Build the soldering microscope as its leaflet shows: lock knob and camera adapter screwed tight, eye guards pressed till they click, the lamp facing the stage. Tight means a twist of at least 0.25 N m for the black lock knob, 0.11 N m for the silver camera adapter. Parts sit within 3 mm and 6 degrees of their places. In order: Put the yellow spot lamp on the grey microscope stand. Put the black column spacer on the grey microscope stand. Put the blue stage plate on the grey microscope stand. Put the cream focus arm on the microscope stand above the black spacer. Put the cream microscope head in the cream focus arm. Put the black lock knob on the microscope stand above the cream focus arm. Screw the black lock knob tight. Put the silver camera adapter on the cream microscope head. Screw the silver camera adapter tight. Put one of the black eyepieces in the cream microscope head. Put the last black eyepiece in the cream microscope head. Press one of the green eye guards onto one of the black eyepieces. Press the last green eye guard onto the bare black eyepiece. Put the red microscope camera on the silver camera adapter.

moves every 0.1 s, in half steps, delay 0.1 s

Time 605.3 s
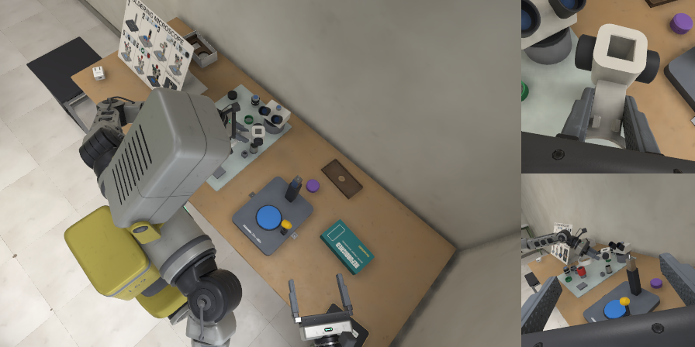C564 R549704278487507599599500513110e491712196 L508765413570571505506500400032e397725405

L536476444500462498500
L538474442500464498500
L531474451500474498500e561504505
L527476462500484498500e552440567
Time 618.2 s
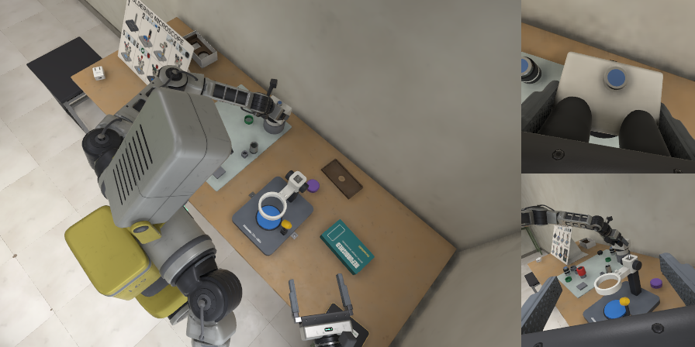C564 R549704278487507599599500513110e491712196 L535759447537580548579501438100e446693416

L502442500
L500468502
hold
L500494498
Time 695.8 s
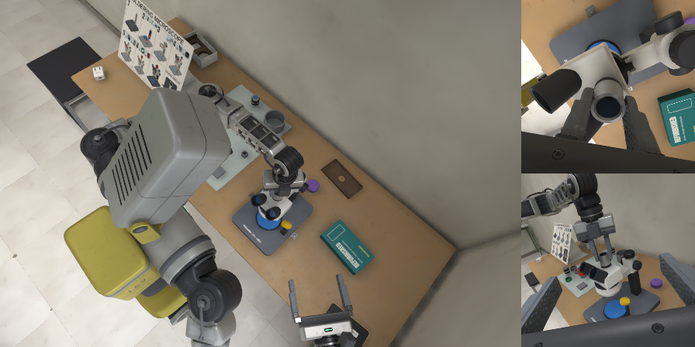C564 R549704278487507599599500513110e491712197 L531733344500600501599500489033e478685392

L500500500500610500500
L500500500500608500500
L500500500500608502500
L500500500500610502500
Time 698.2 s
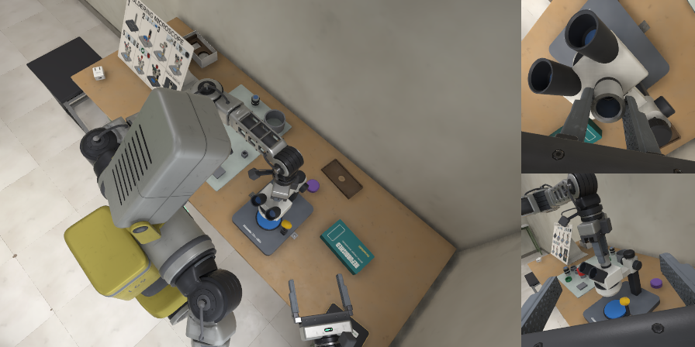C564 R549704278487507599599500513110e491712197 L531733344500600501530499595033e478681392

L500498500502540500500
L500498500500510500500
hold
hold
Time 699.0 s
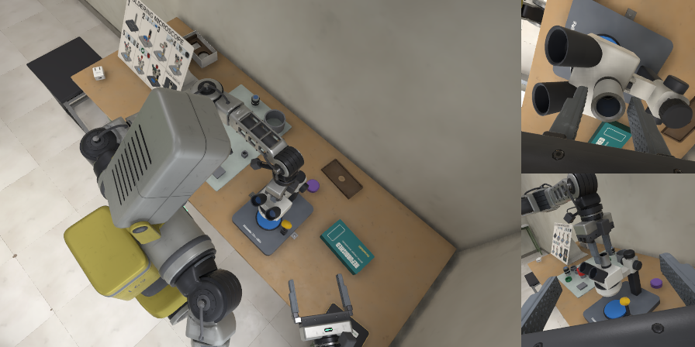C564 R549704278487507599599500513110e491712197 L531733344500600501555499583046e478681392

L500502500500476500500
L500500500498434498500
L500500500498404498500e499508504
L500500500500396500500
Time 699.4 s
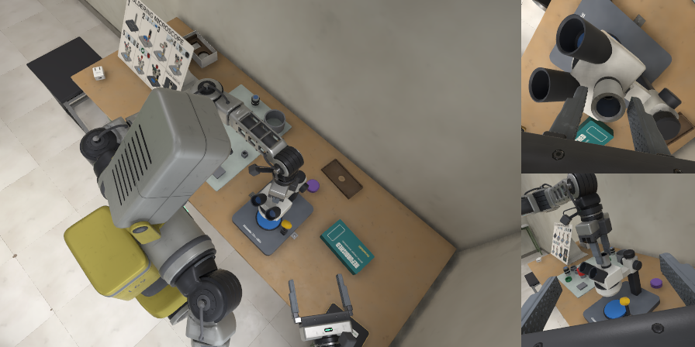C564 R549704278487507599599500513110e491712197 L531733344500600501515499599046e478681392

L500500500500394500500
L500500500500394498500
L500500500500394498500
L500500500500394500500
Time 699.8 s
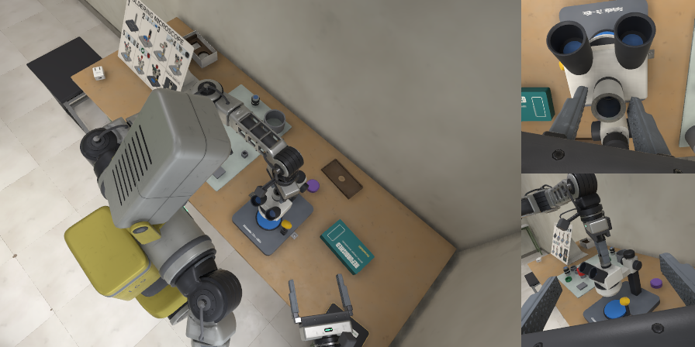C564 R549704278487507599599500513110e491712197 L531733344500600501439499579046e478682392

L500500500500394500500
L500500500500396498500
L500500500500396498500
L500500500498394498500
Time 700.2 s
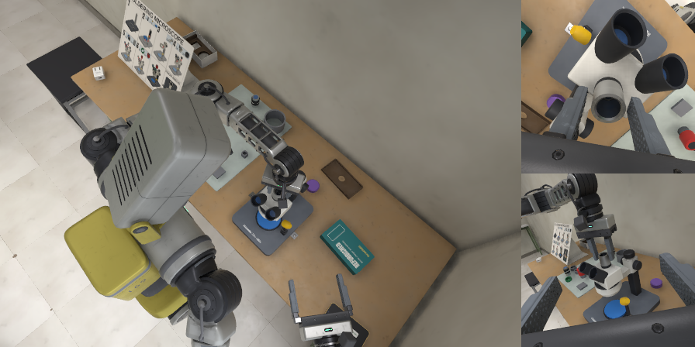C564 R549704278487507599599500513110e491712197 L531733344500600501401500511046e478682392

L500500500498394498500e500510500
L500500500500394500500
L500500500500394500500
L500500500500396498500
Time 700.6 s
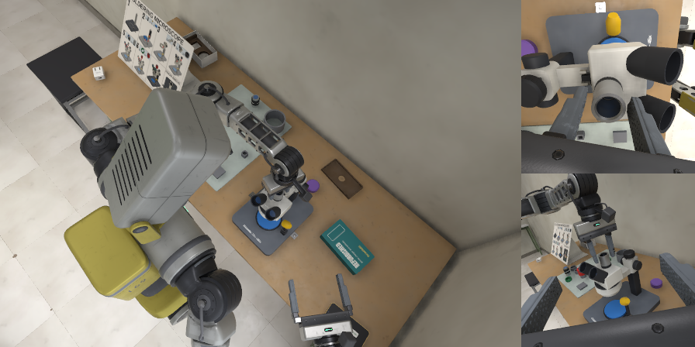C564 R549704278487507599599500513110e491712197 L531733344500600501423501436046e478683392

L500500500500396498500
L500500500500394500500
L500500500500394500500
L500500498500394498500
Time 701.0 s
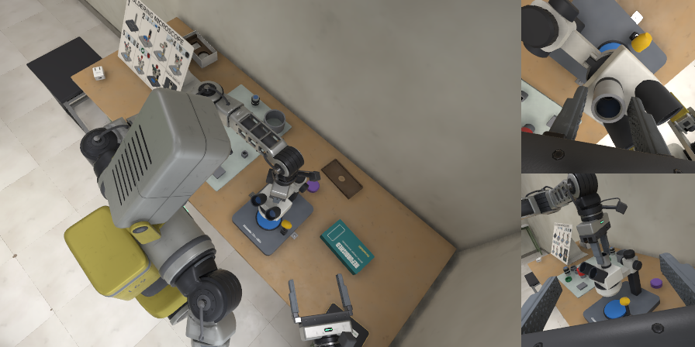C564 R549704278487507599599500513110e491712197 L531733344500600501483501401046e478683392

L500500500500396498500
L500500500500396498500
L500500500500394498500
L500500500498394500500
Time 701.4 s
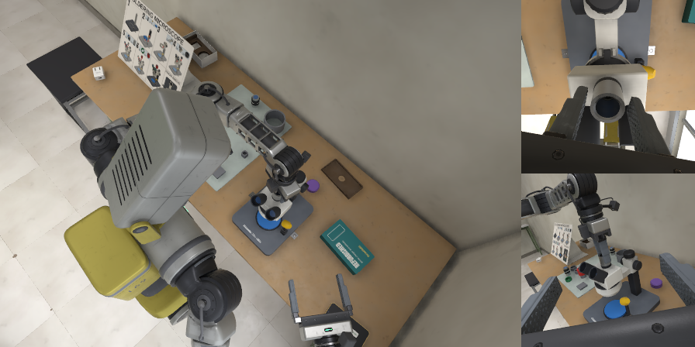C564 R549704278487507599599500513110e491712197 L531733344501600501567501426046e478683392

L500500500498394500500
L500500500500394500500
L500500500500396500500e502508498
L500500500500396498500
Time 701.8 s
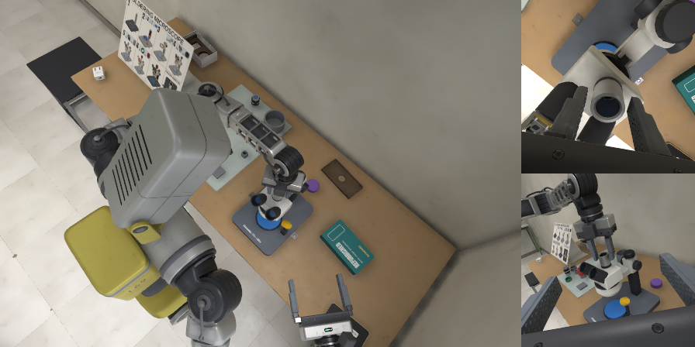C564 R549704278487507599599500513110e491712197 L531733344500600501600500497046e478685392

L500500500500418500500
L500500500500460500500
hold
hold
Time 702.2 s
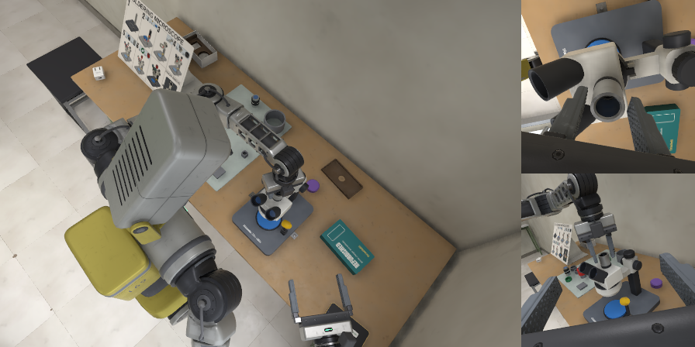C564 R549704278487507599599500513110e491712196 L531733344500600501594500534046e478685392

L500500500500502500460
L500500500500500500460
L500500500500500500467
hold
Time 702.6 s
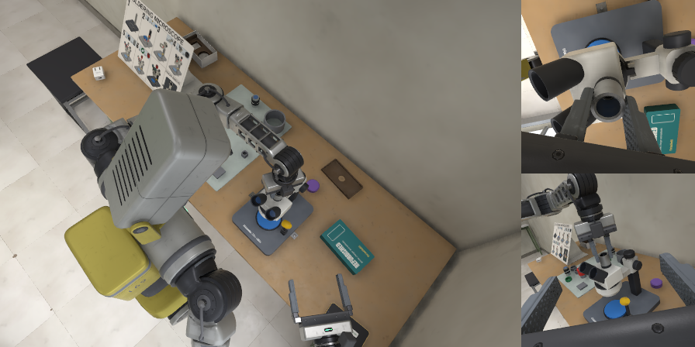C564 R549704278487507599599500513110e491712196 L531733344500600501594499534033e478685392

L500500500500524500500
L500500500500568500500
L500500500500598502500
L500500500500606502500
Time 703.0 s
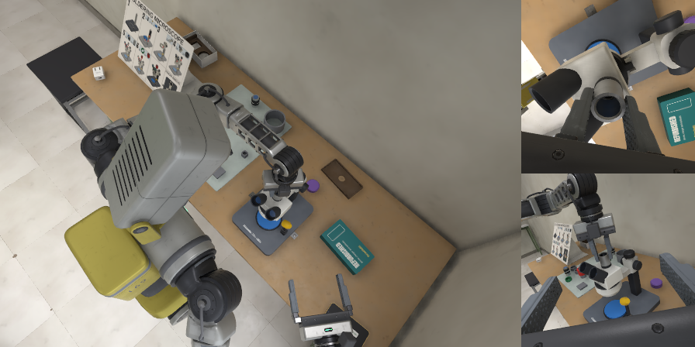C564 R549704278487507599599500513110e491712196 L531733344500600501600500490033e478685392

L500500500500606500500
L500500500500606502500
L500500500500608502500
L500500500500608500500
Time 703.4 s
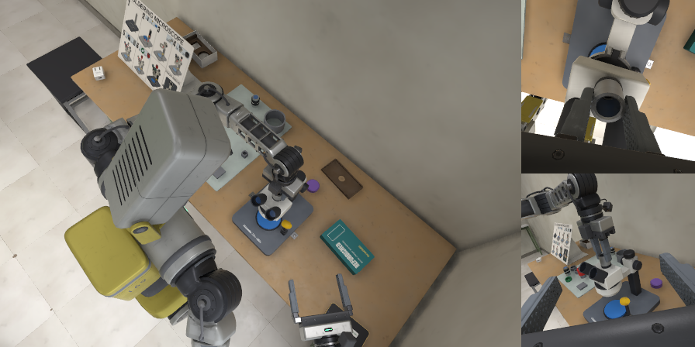C564 R549704278487507599599500513110e491712196 L531733344500600501569501428033e478684392

L500500500500606500500
L500500500500606502500
L502500500500606502500
L500498500500608500500
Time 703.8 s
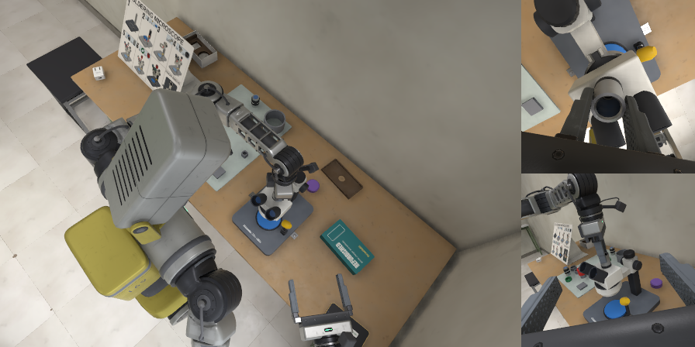C564 R549704278487507599599500513110e491712196 L531733344500600501485501401033e478683392

L500498500500608500500
L500500500500608500500
L500500498500586500500
L500500500500542500500
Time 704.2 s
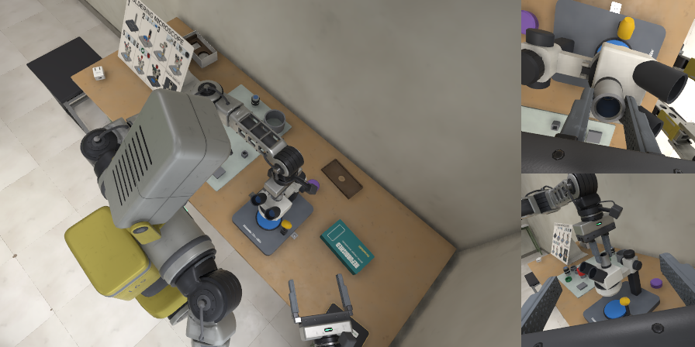C564 R549704278487507599599500513110e491712196 L531733344500600501423501437034e478683392

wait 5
L500502500
hold
hold
L500502500500502500519
hold
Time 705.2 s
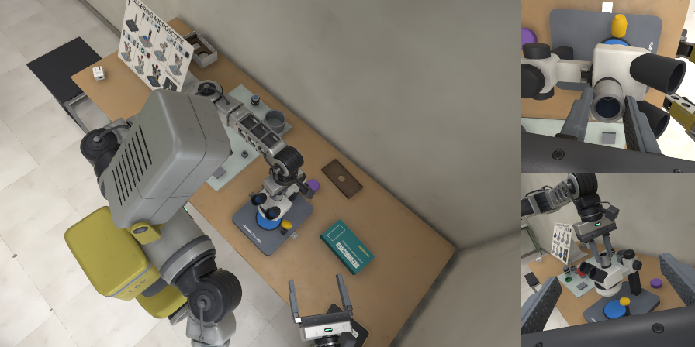C564 R549704278487507599599500513110e491712196 L531733344500600501419501441033e478682392

hold
hold
hold
hold
L500480500
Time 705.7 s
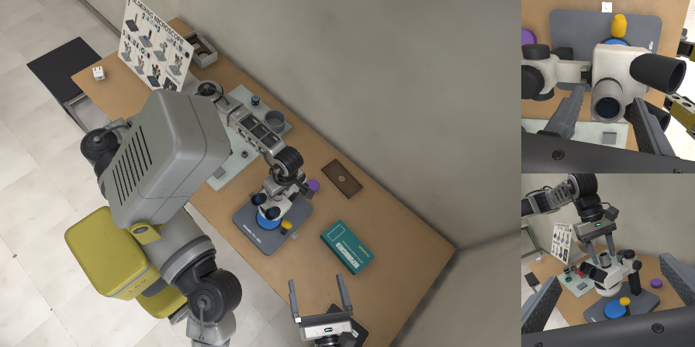C564 R549704278487507599599500513110e491712196 L531734344500600501419501441052e478683392

L498460502
L498446512497494496500
L498446527493488493500
L495466547488482490500
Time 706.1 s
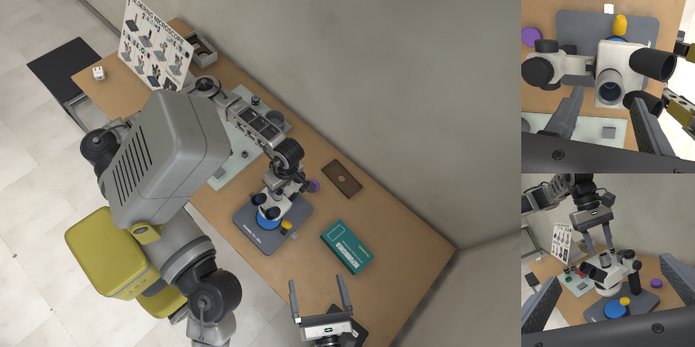C564 R549704278487507599599500513110e491712196 L531724346502600499421501439052e477679393

L491494562484478486500
L490516568482474485500
L492530570483472482518
L493544572485472482500
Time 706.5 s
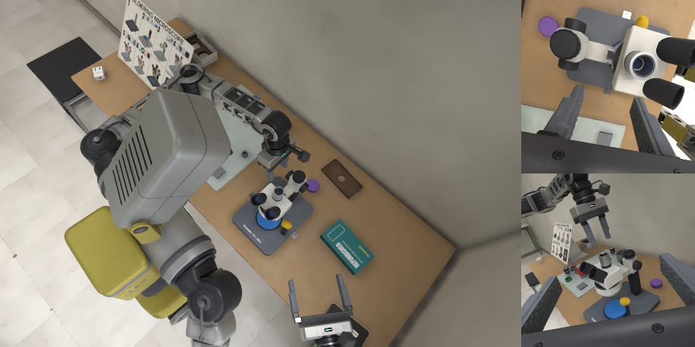C564 R549704278487507599599500513110e491712197 L529725362516598488435501424067e461683408

L493554574487472482500
L491558576487472482500
L491556578489472481500
L492550580491472481500
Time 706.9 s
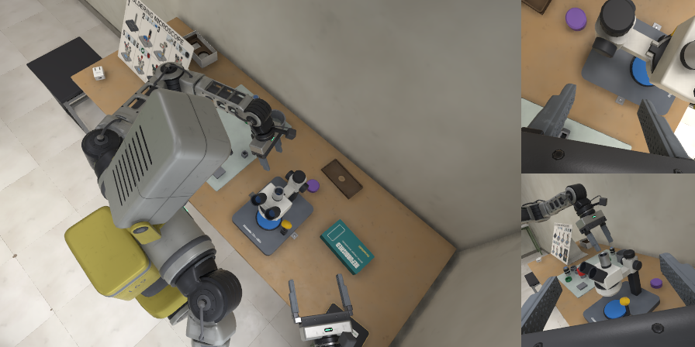C564 R549704278487507599599500513110e491712196 L528737378533593484453501412070e444694417

L492548580491472481500
L490544582493470481500
L488542585495470481500
L488538585495470482500
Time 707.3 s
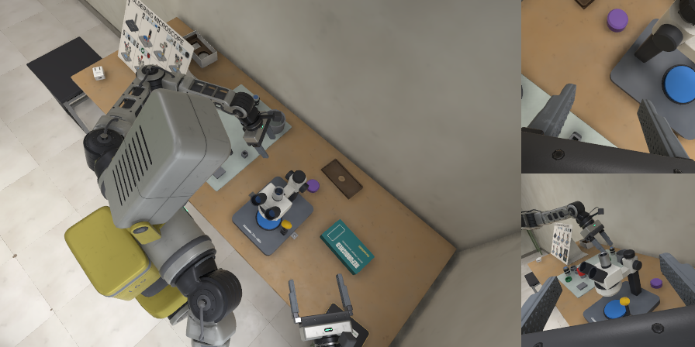C564 R549704278487507599599500513110e491712196 L525747397550586488474501403070e428701420

L489536587495468482500
L489532591497468482500
L489530591499468482500
L488526593502468484500
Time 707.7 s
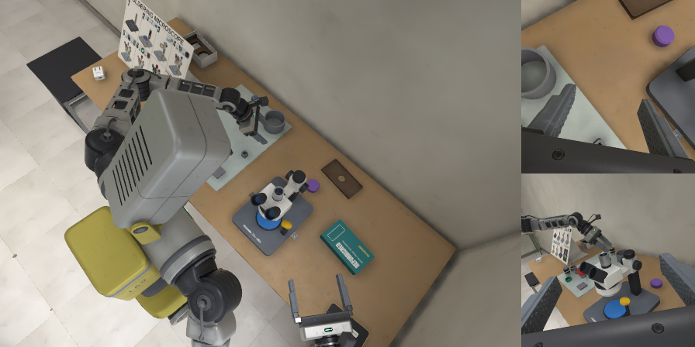C564 R549704278487507599599500513110e491712196 L523754414561579498496500400070e419704419

L486524593502468486500
L486522595502466486500
L484520597502466486500
L484520595504466487500
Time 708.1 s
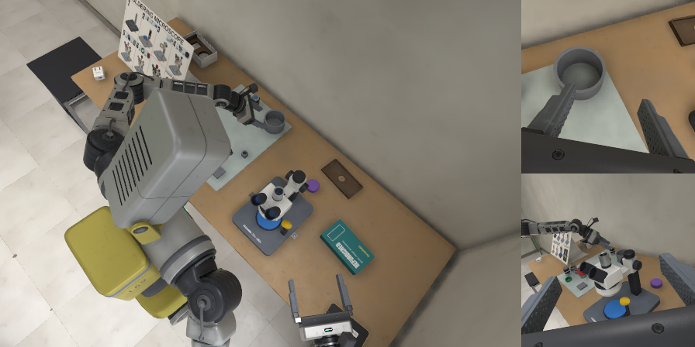C564 R549704278487507599599500513110e491712196 L520760437568571517524500403070e412708418

L484518597504466489500
L482516598504466489500
L481516600504466489500e511512494
L482518596505466491500
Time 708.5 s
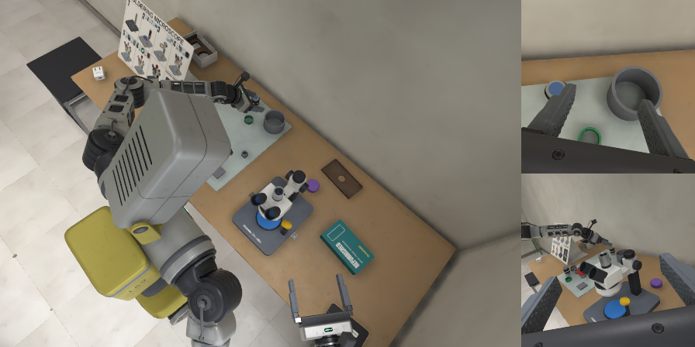C564 R549704278487507599599500513110e491712197 L516764460567564537548500412070e413711417

L484522585503470495500
L492530556502480498500
L500530526502490498500
L503520508
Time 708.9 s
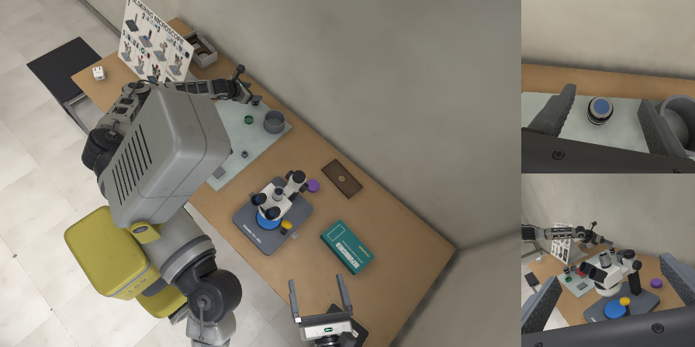C564 R549704278487507599599500513110e491712197 L514769472562562548561500421070e418715415

hold
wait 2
L500500500
L500502500
L502518502
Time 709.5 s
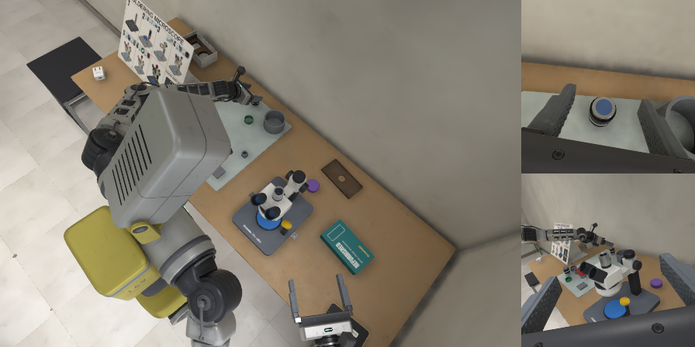C564 R549704278487507599599500513110e491712197 L514770473562561548561500421070e419715414

L507534503
L507548505500502502500
L507552507
L507544505500500500500
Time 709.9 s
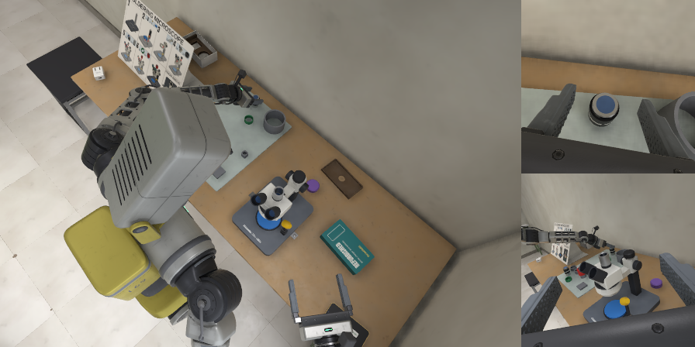C564 R549704278487507599599500513110e491712197 L515777473562562548561500421070e423718413

L505530503
L502516502
hold
hold
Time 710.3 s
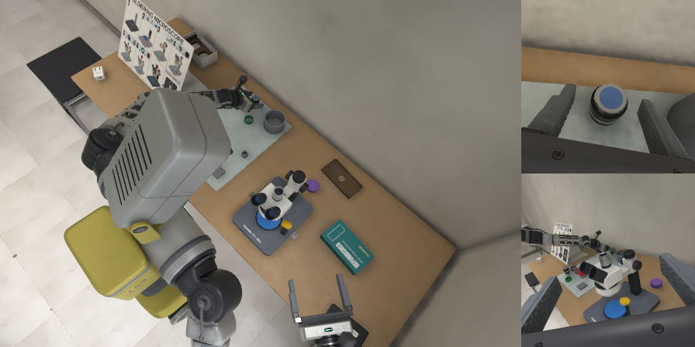C564 R549704278487507599599500513110e491712197 L517784474562562548561500421070e428720411

L500500500500500500460
L500500500500500500460
L500500500500500500460
L500500500500500500490
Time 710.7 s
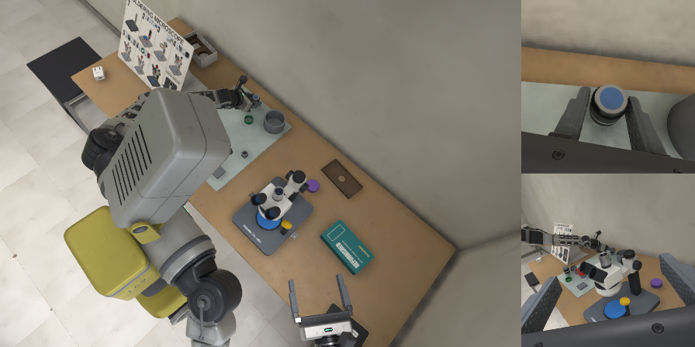C564 R549704278487507599599500513110e491712197 L517784474562562548561500421035e428720411

L500498500500500500490
L500486500500500500490
L500472500
L498458500
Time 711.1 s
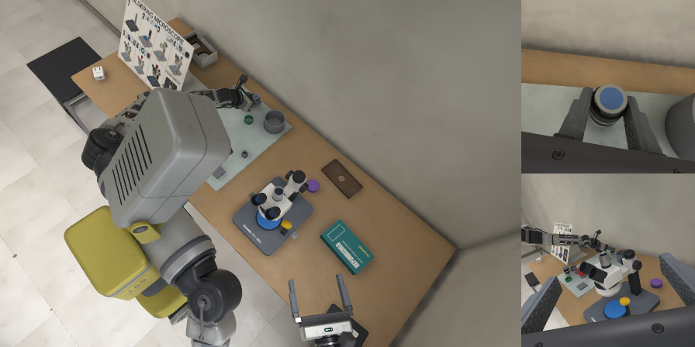C564 R549704278487507599599500513110e491712197 L517781474562562548561500421035e426719412

L500450500
L500456500e484478515
L500468500
L500484500
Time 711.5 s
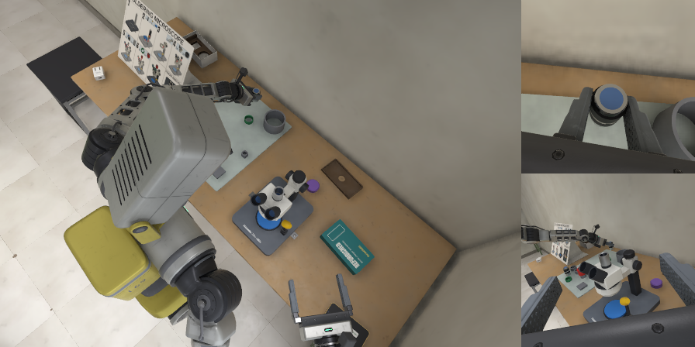C564 R549704278487507599599500513110e491712197 L516772474562562548561500421035e422715415

L500496500
hold
hold
L510492484500500502500
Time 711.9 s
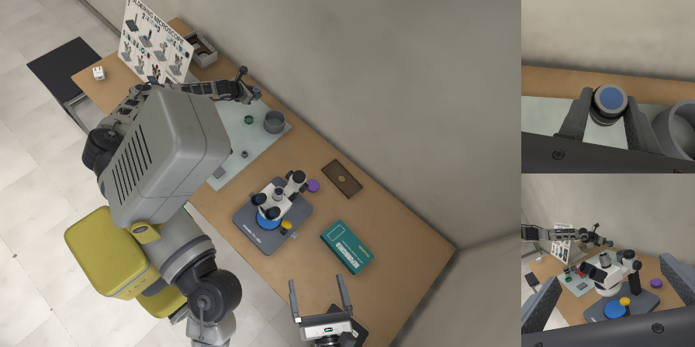C564 R549704278487507599599500513110e491712197 L516772474562562548561500421035e422715415

L519482465501502504500
L530472443503502508500
L536466430503502510500
L542460419503504510500
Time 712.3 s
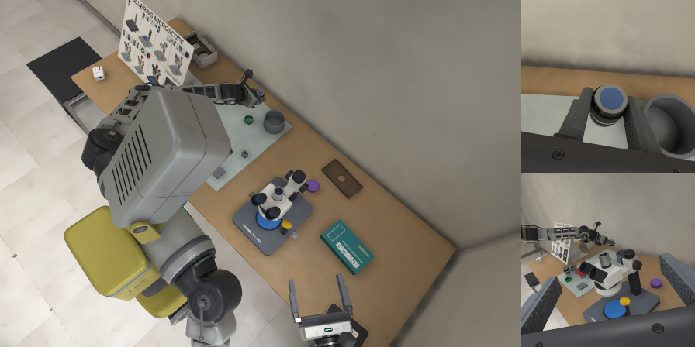C564 R549704278487507599599500513110e491712197 L522766463560564548560505420035e423716414

L542458415503506510500
L539456411506508511500
L537458410506510511500e529488502
L535458408504514512500
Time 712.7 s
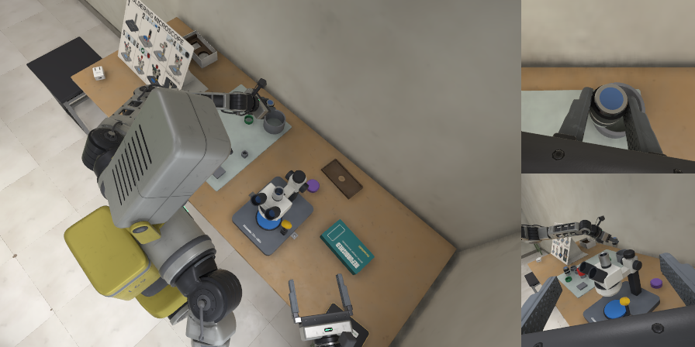C564 R549704278487507599599500513110e491712197 L531757443557567547554513417035e428715414

L531456408506516511500
L527456407506520511500
L525454407506522511500
L520456404506524511500
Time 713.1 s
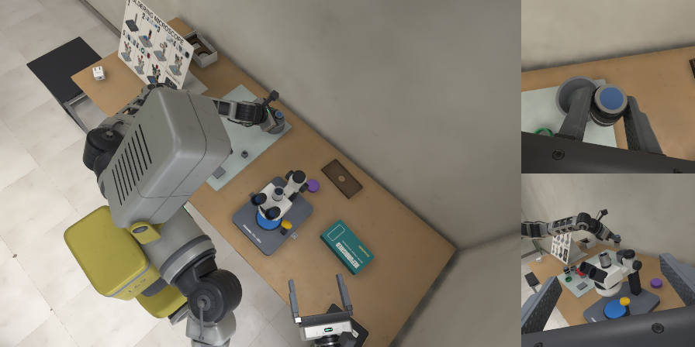C564 R549704278487507599599500513110e491712197 L537747423558570542540521411035e435712414

L516454403507528509500
L512454403509530509500
L510456403509532509500
L506456406507534509500
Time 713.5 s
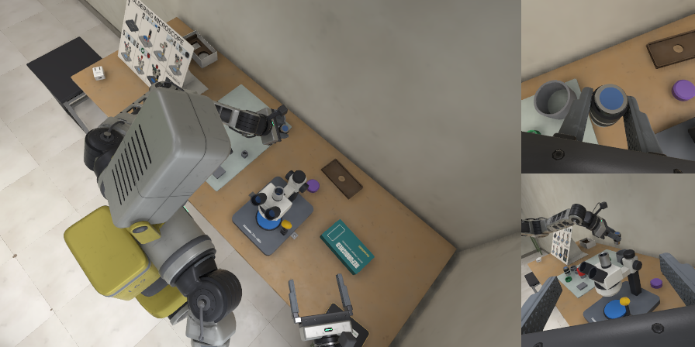C564 R549704278487507599599500513110e491712197 L540737401561572534518529406035e442709413

L503458411509534507500
L497460415509534507500
L496462420509534507500e524472500
L494464422509536505500
